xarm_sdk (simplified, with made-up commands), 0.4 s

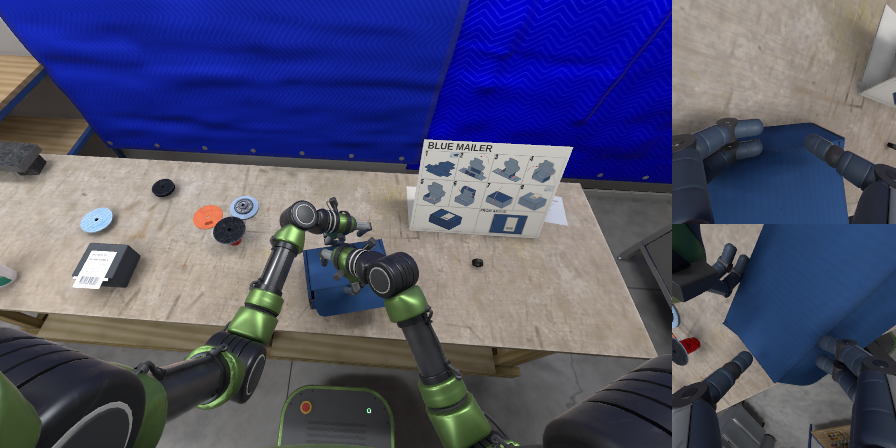R 421 16 1056, 17 24 -96, -57 -77 -29, 70, tips 0 -44 145, 12 46 147, -12 42 146. L 574 -19 983, 23 -30 -92, 13 -93 34, 40, tips 0 29 129, 12 -28 131, -12 -28 130. Base. Head 3 57. Camera 103 4 1792, 54 3 -84, 5 -100 0
right.set_servo_cartesian([421.2, 16.1, 1056.2, -163.0, 0.2, -36.6])
right.set_gripper_position(475)
right.move_thumb(0.0, -43.6, 145.3)
right.move_index(11.5, 45.5, 147.0)
right.move_middle(-11.5, 42.4, 146.2)
left.set_servo_cartesian([574.0, -18.8, 983.1, 159.9, -10.1, 11.5])
left.set_gripper_position(267)
left.move_thumb(0.0, 28.7, 128.9)
left.move_index(11.5, -28.0, 130.8)
left.move_middle(-11.5, -28.1, 130.5)
base.move(0.0, 0.0, 0.0)
head.move(2.9, 57.3)

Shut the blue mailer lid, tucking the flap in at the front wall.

right.set_servo_cartesian([419.4, 15.3, 1042.6, -163.3, 0.6, -36.6])
right.set_gripper_position(461)
right.move_thumb(0.0, -43.8, 145.3)
right.move_index(11.5, 40.2, 146.9)
right.move_middle(-11.5, 42.7, 146.2)
left.set_servo_cartesian([573.0, -18.9, 983.4, 159.9, -10.0, 11.5])
left.move_thumb(0.0, 28.9, 129.0)
left.move_index(11.5, -28.4, 130.9)
left.move_middle(-11.5, -27.6, 130.1)
base.move(0.0, -0.1, 0.0)
